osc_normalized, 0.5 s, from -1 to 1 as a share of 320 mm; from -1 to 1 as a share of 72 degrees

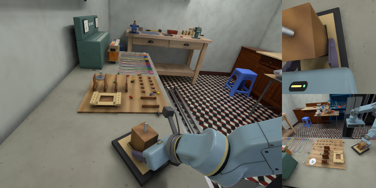R 721 -38 37, 44 -65 -62, -83 -56 -1, 62. Base. Camera 811 240 377, -11 -85 -51, -99 7 9

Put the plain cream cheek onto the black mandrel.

[-0.004, -0.001, -0.005, 0.000, 0.000, 0.000, -1.00, 0.000, 0.000, 0.000]
